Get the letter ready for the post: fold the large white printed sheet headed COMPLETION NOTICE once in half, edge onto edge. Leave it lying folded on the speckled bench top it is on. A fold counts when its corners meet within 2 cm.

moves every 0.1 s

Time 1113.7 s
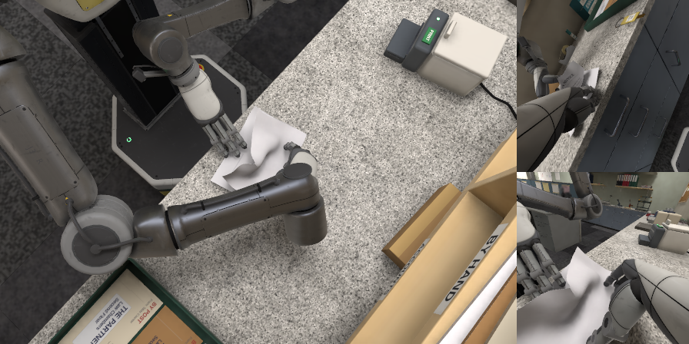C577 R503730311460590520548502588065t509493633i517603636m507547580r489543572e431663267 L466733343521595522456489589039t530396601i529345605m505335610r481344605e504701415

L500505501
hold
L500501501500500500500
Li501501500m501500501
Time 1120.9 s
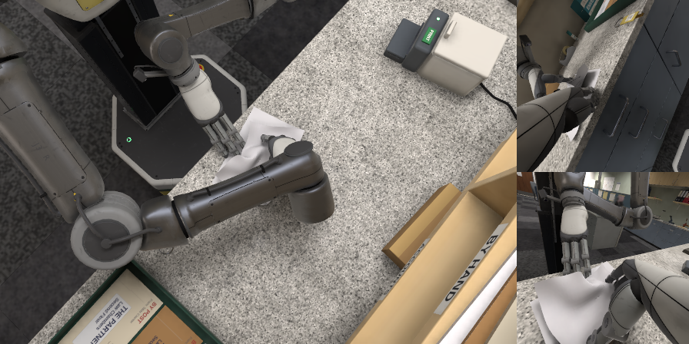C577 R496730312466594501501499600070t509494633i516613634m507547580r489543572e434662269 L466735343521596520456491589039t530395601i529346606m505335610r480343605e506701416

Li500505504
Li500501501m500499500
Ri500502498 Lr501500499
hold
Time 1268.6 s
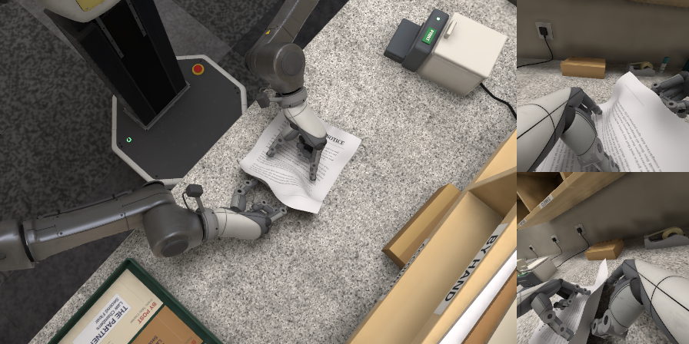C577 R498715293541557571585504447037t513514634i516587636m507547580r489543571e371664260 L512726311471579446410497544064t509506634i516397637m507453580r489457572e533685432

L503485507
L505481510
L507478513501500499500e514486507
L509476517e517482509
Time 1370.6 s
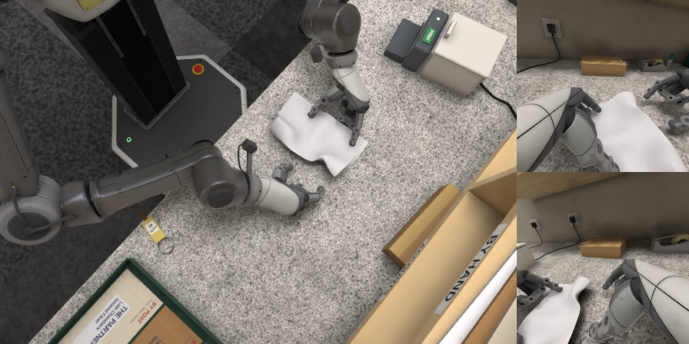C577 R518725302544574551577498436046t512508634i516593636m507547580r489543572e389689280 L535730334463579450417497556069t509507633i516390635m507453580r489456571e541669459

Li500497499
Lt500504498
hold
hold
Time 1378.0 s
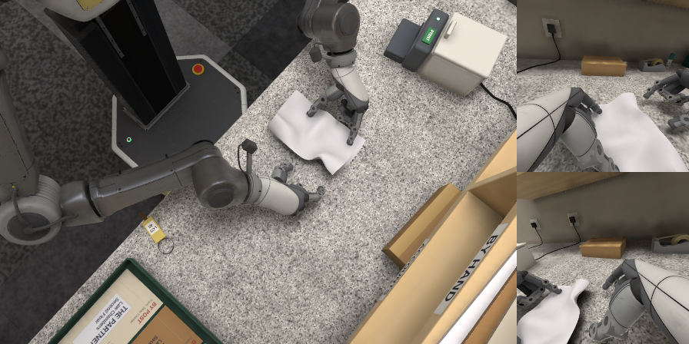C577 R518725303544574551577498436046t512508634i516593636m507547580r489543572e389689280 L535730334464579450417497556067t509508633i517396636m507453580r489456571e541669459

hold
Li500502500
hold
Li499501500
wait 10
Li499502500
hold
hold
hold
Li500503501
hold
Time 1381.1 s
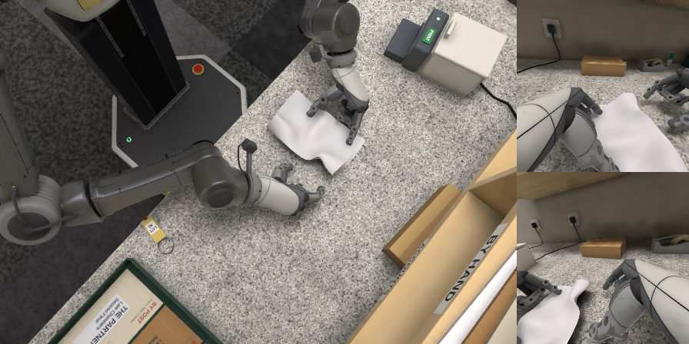C577 R518725303544574550577497436046t512508634i516593636m507547580r489543572e389689280 L535730334464579450417497556066t509508633i517397637m507453580r489456571e541669459

R503492510493494489500t500499500i500501500m500499500r500500499 Li499502500
R504493511493493488500t500499500i500501500r499500500 Li499501500
R504497511495494491500t500499500r500500501
R505499509498496495500 Li499501500
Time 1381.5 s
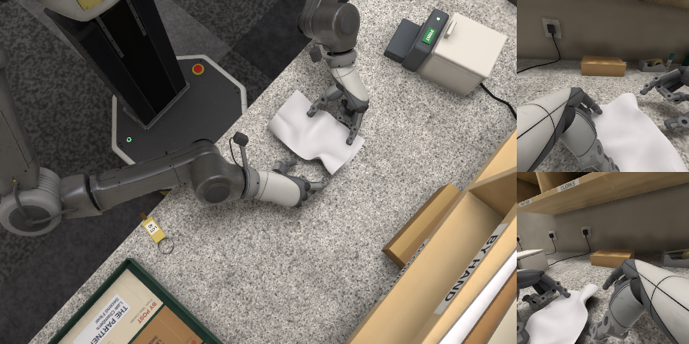C577 R520722307551571548580480444045t512509634i516593636m507546580r489543571e387692284 L535730334464579450417497556066t509508633i517397637m507453580r489456571e541669459

R505501508500498499500m500501500
R505501506501500502500e509497496 Li499500500
R504501505501500503500
R504501504502501505500
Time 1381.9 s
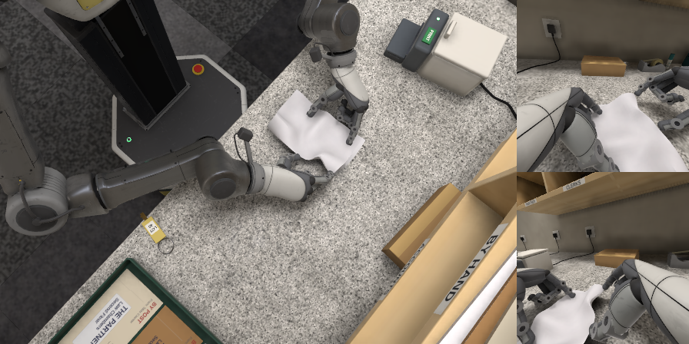C577 R523723309549572549582481445045t512508634i516593636m507547580r489543572e390692284 L535730334464579450417497556066t509508633i516397637m507453580r489456571e541669459

R503502504504502507500t500499500
R503502504504502507500t500504500i500496500m500500499r500500499 Li499500500
R503503503504502507500t500509500i500492500m500500497r500500497 Li500500499
R503503503504503507500t501513500i501489500m500500496
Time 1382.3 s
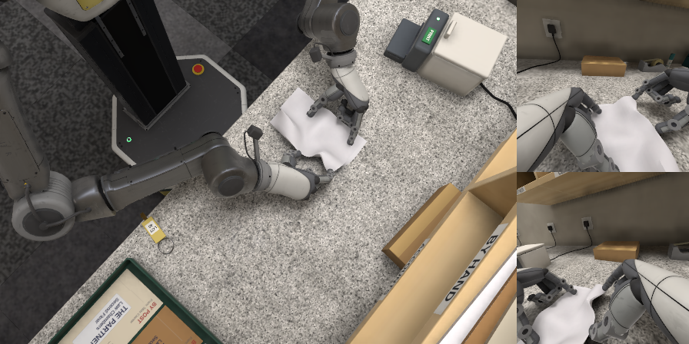C577 R524724311543574552581493442043t512509634i516589636m507547579r489543570e394690281 L535730334464579450417497556067t509508633i516395636m507453580r489456571e541669459

R503502503503503506500t501511500r500500497 Li500501500
Rt500507499i500495499m500500497r500500497
R500500500500500501500t500505500m500500497r500500497 Li500502501
R500500500t500499500i499505500m500499500r500500499 Li500503501
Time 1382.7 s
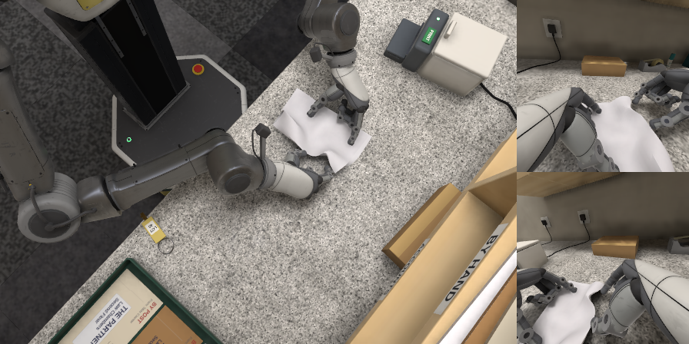C577 R524725312540575553580499440030t513517634i517580635m507547575r489544566e397689281 L535730334464579450417497556067t509507633i516394636m507453580r489456571e541669459

Rt499495500i499509500m500500506r500500505 Li500504501
Rt499490500i500511501m500500506
Rt498490500 Li500504501
Rt499492500i501505500
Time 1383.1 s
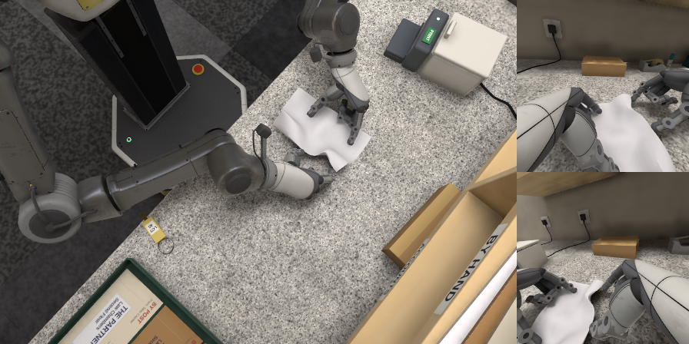C577 R525725312540575553580499441045t512509634i516591636m507547580r489543571e397689281 L535730334464579450417497556067t509507633i516395636m507453580r489456571e541669459

Rt500497500i500502500 Li500503501
Rt501502500
Ri499500500
Rt501503500i500499500 Li500501500
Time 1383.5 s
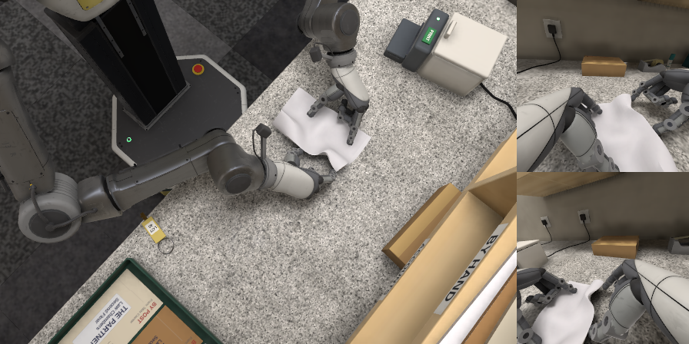C577 R525725312540575553580499440047t512507634i516593636m507547580r489544571e397689281 L535730334464579450417497556066t509507633i517396637m507453580r489456571e541670459

Li500500499
Li500499499
hold
hold
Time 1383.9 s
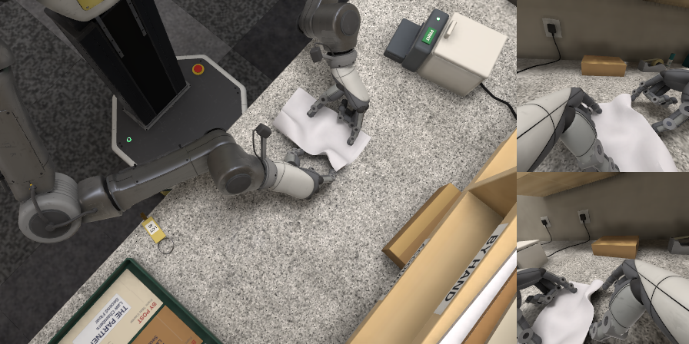C577 R525725312540575553580499440045t512509634i516593636m507547580r489544571e397689281 L535730334463579450417497556067t509507633i517395636m507453580r489456571e541669459

Li499501500
hold
Li499502501
Li499503501
Li499504501
hold
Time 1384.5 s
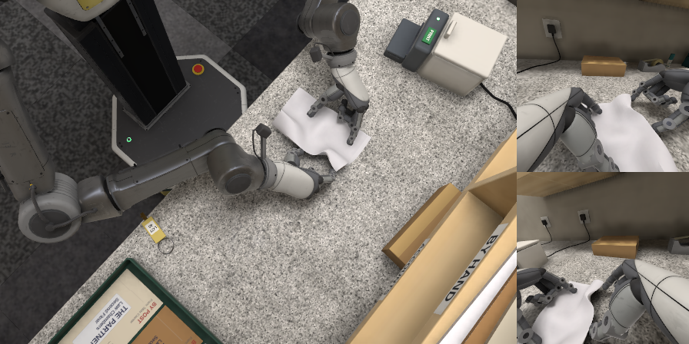C577 R525725312540575553580499440045t512509634i516593636m507547580r489544571e397689281 L535730334464579450417497556066t509507633i517396636m507453580r489456571e541669459

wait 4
Li499502500
hold
hold
R495499496501501500500
R491499492501503501500
R490499491501504501500 Li500503501
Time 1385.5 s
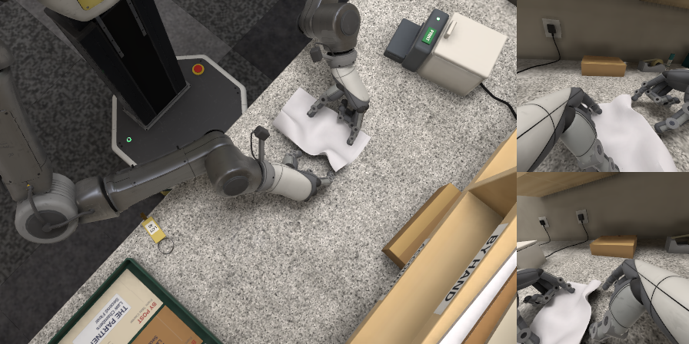C577 R524725311541574553580500440045t512509634i516593636m507547580r489544571e395689280 L535730334464579450417497556066t509507633i516396636m507453580r489456571e541669459

R491499492501503501500t500497500i500503500
R492499492500502501500t499494500i500506500 L498500500i500504501
R492498493500502501500t499491500i500509500 L498498500
R489495496t499492500i500508500 L498495501i499502500
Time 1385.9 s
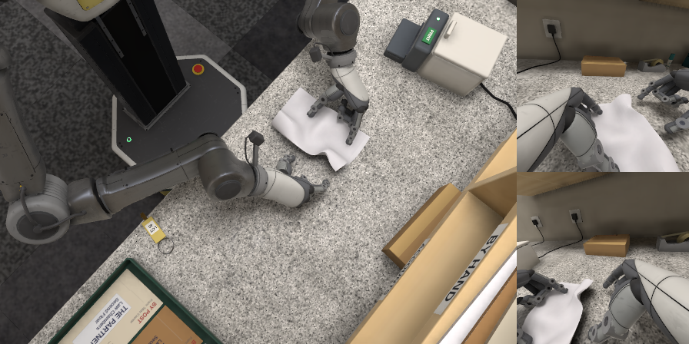C577 R520725307542575552577502436054t511503634i516599636m507547580r489544571e392689280 L535730334464579450417497556064t509506633i517398637m507453580r489456571e541669459

R487492499 L498493501
R485490502501500501500 L497492501t500503500i500494499e506493498
R484489504 L498491501t499504500i500491498e507492498
R489493503 L498491500i500492498e505494498
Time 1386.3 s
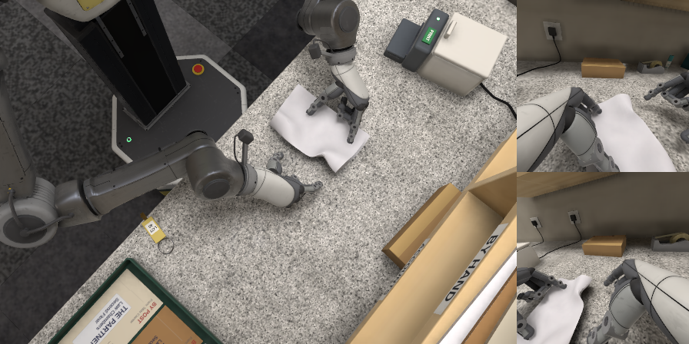C577 R514721307541575552576503435061t510498634i516604636m507547580r489544571e387688278 L534727335464579450417497556069t509508633i516393636m507453580r489456571e543667459

L497490500e504495498
L497490500e504495499
L497491500e503496499
L496492501
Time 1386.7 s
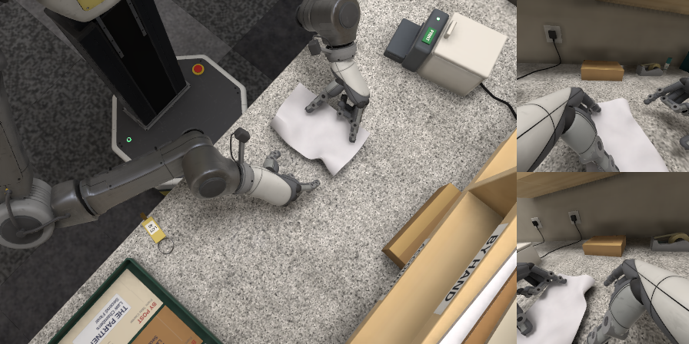C577 R513721307541575552576503436061t510498634i516604636m507547580r489544571e386687278 L533723334464579450417497556071t509509633i516390635m507453580r489456571e544665459

R499499501 L495492502
L493493503
L491494504
L489495505
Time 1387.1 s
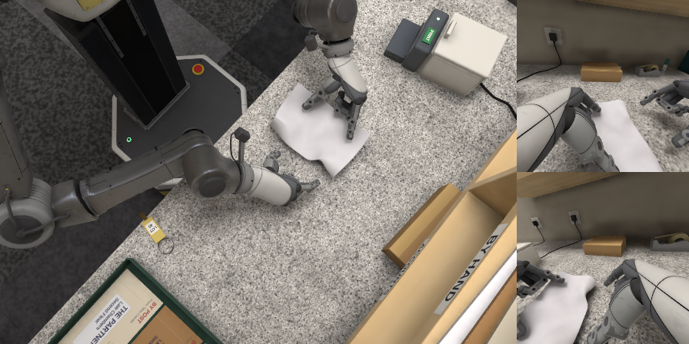C577 R513721307541575552576503436061t510498634i516604636m507547580r489544571e386687278 L531721335464579450417497556071t509509633i516390635m507453580r489456571e544664460

L488495505
L492496504
hold
hold
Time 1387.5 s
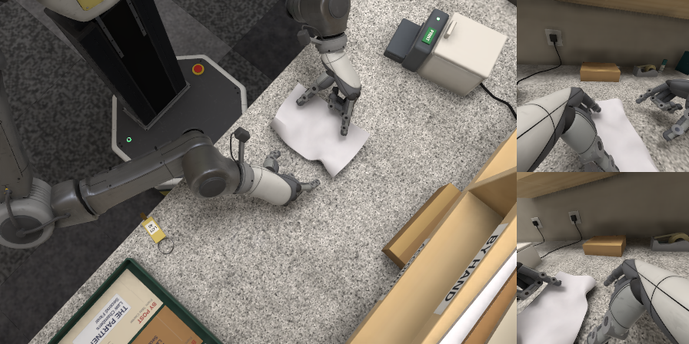C577 R513721307541575552576503436061t510498634i516604636m507547580r489544571e386687278 L528719337464579450417497556071t509509633i516390635m507453580r489456571e543665461

hold
R500492508493501497500t500497500i500503500 L500504501
R501485515486501495500t499495500i500505500e505513515 L500509502
R503484520482501494500e508516520 L500511503
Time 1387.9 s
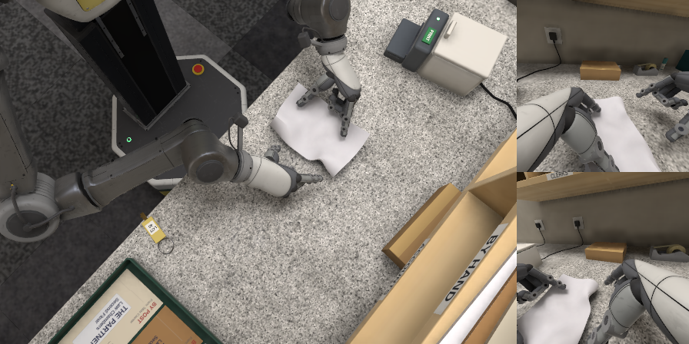C577 R514717310545579542576491435068t509494634i516609635m507547580r489544571e387690281 L528722337464579450417497556071t509509633i516390635m507453580r489456571e543666462

R504488521483502494500t500499500e509516522 L501510503
R506492522486502495500 L501510502
R508497522490501496500 L501510502
R509501522494500497500
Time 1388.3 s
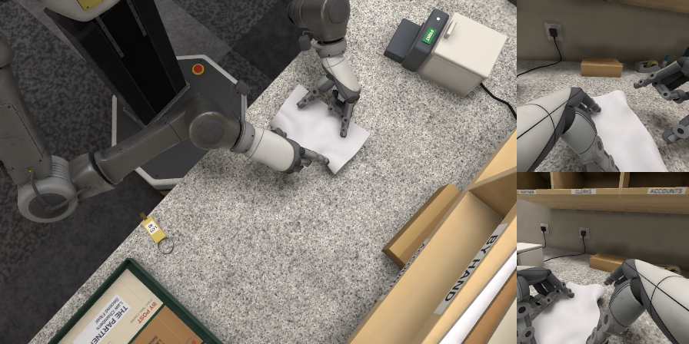C577 R517715319551582526573474437067t509494634i516607636m507547580r489544571e391696291 L529726338464579450417497556071t509509633i516390635m507453580r489456571e541668462

R509503521 L499501501
R506505514
R502508505
R499511500
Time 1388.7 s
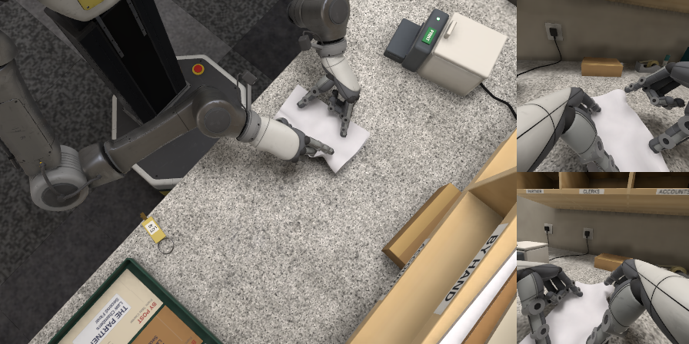C577 R520718323552582525573473437067t509494634i516607636m507547580r489544571e394700297 L529726338464579450417497556071t509509633i516390635m507453580r489456571e540668463

R497514498
R497513498e497500501
R497511499
R498509498
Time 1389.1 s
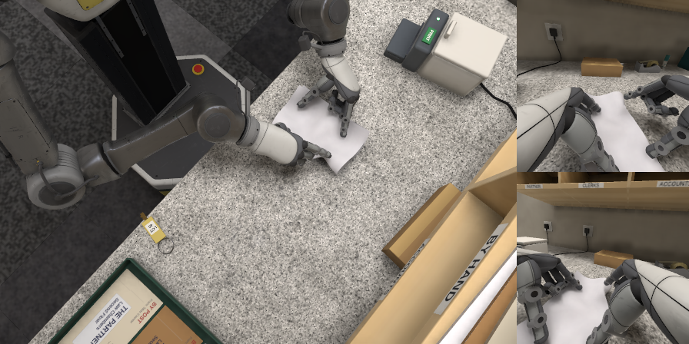C577 R519723323552582526573473437066t509495634i516607636m507547580r489544571e392700298 L529726338464579450417497556071t509509633i516390635m507453580r489456571e540668463

R497510497t500499500
R496509496
R496508496
Rt500499499
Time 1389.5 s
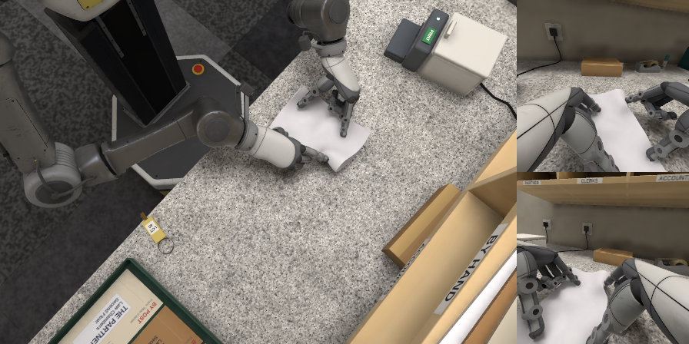C577 R518726322552582526573474437067t509494634i516607636m507547580r489544571e390701298 L529726338464579450417497556071t509509633i516390635m507453580r489456571e540668463

R498502499
Rt500505501i500497501m500500499r500500499
Rt500500501i500502499m499500500r499500500
R499500499m499500500r500500501
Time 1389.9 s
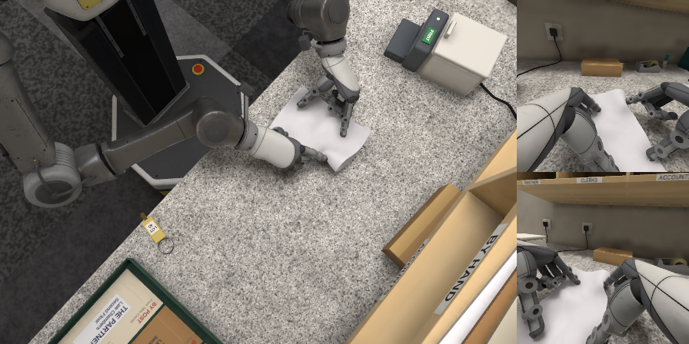C577 R518726322551582526573474437065t509494634i516605636m507547580r489544571e390700298 L529726338464579450417497556071t509509633i516390635m507453580r489456571e540668463

R499494499i500504499m500500501r500500501
R499488500m501500500
R498488503500500500500t500499499 L499499500
R496493505501500502500
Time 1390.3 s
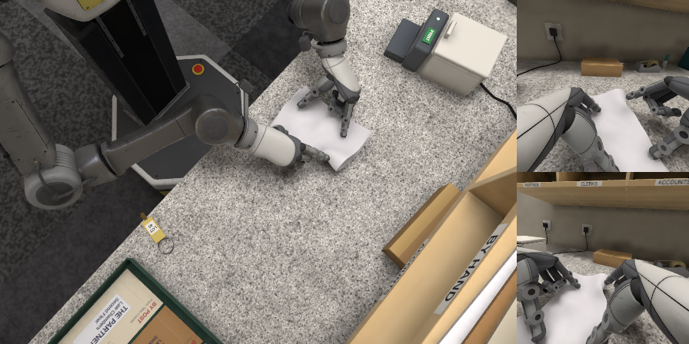C577 R518723322551582526573475437068t509494634i516608635m507547580r489544572e391700298 L529726338464579450417497556071t509509633i516390635m507453580r489456571e540668463

R492497509501500503500e501499497
R489501511501500503500e498500499
R490504509
R493506504501500501500t500501500
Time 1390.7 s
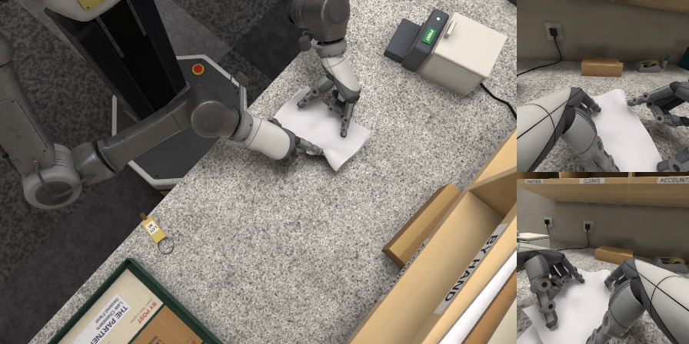C577 R514724326548583527574478437069t509493633i516609635m507547580r489544572e390700298 L529726338464579450417497556071t509509633i516390635m507453580r489456571e540668463

R495510501
R496511499
R498501499
R500489499
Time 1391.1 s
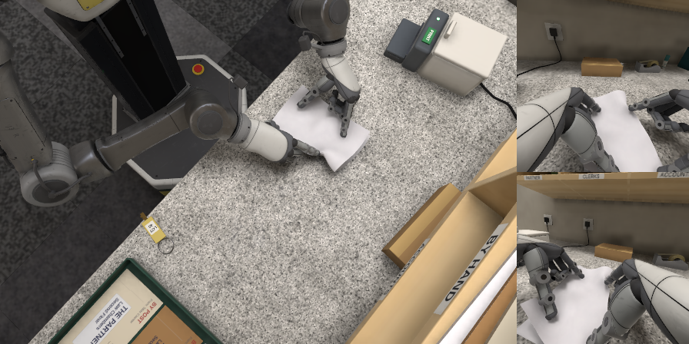C577 R514726326548584527574479436068t509494633i516609635m507547580r489544572e388701299 L529726338464579450417497556071t509509633i516390635m507453580r489456571e540668463

R502485499499500498500
R505486497499500497500
R513489491498499496500e511496493
R521490485497499495500e516495492
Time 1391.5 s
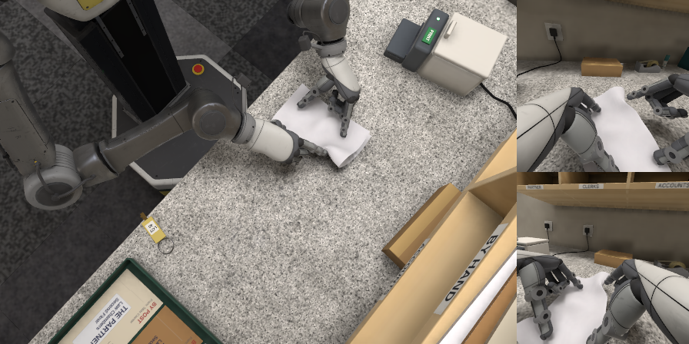C577 R518721323551582526574474438068t509494633i516609635m507547580r489544572e391700297 L529726338464579450417497556071t509509633i516390635m507453580r489456571e540668463

R522493483496500494500e514497495
R518495486496500493500e510500499
R510499492
R503501497
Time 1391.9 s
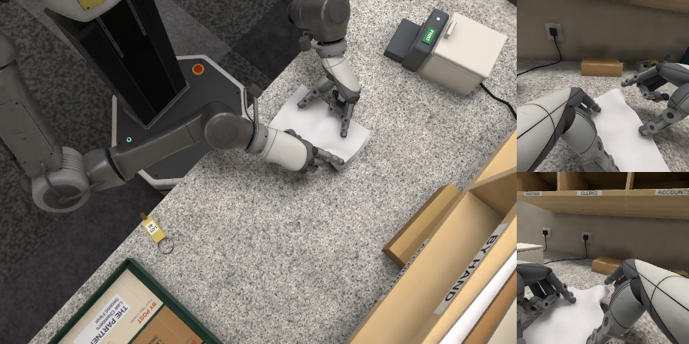C577 R525719318556579523572466439068t509494633i516609635m507547580r489544572e395699296 L529726338464579450417497556071t509509633i516390635m507453580r489456571e540668463

R499505499
R498509498
R497513497
R497512497
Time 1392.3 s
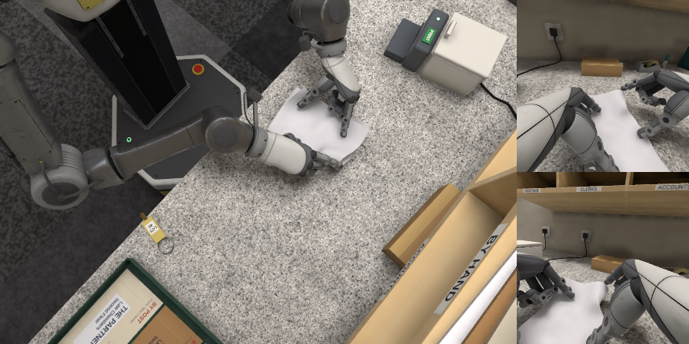C577 R525724317557579523572466439067t509494633i516609635m507547580r489544572e394700297 L529726338464579450417497556071t509509633i516390635m507453580r489456571e540668463

R497500498
R498485499t500499500
R498479500e504494489
R498482500e504493489
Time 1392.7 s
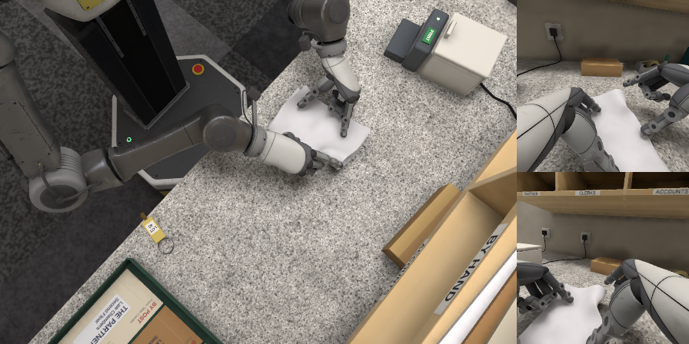C577 R524719317557579523572466439068t509493633i516609635m507547580r489544572e394699296 L529726338464579450417497556071t509509633i516390635m507453580r489456571e540668463

R498488498502500501500
R496493496505500504500
R488497493509499508500 L499496500
R480499490513499511500 L499492500
